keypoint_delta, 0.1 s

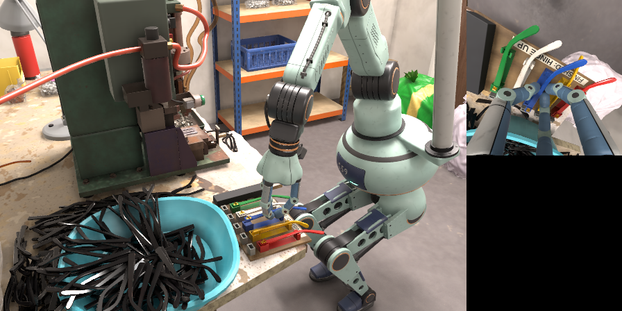R 73 550 722, -12 99 -5, 39 0 -92, 8, tips 0 -16 148, 9 5 147, -8 5 147. Base. Camera 593, -1 49 87, 100 3 0

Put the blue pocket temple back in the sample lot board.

R501506498502499503498501511t500503499i500498500m500498500 B500500500
